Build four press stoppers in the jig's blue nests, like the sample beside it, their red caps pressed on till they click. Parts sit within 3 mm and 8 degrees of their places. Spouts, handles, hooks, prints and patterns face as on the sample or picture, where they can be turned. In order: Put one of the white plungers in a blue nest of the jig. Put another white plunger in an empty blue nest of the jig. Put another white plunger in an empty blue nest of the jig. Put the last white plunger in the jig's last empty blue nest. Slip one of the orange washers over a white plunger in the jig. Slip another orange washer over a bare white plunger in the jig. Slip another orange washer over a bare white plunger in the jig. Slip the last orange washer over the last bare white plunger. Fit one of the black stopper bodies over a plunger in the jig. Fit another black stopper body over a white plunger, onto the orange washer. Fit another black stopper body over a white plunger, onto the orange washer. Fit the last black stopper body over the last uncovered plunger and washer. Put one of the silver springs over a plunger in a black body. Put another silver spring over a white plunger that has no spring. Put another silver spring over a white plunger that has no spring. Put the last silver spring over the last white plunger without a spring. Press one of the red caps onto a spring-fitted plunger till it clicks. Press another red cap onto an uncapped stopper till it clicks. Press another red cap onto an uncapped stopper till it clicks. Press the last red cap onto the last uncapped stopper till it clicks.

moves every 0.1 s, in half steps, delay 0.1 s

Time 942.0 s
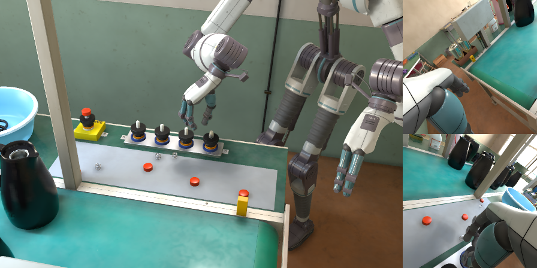C536 R499709556501600500406501467021t522537654i534579655m509579655e505698669 L598679464500600500551500586119t521514652i530370654m506370654e689690538

R437560479500532502500e514508478
R448582484500526502500e520512490
R467586489500516502500e520514502
R485570495500508502500e517512507
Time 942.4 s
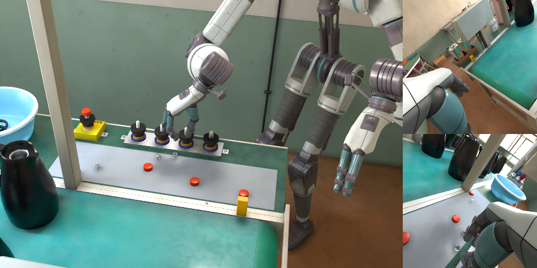C536 R486723552501600500401501488021t522537654i534579655m509579655e508700666 L598679464500600500551500586119t521514652i530370654m506370654e689690538

R498544500
hold
hold
hold
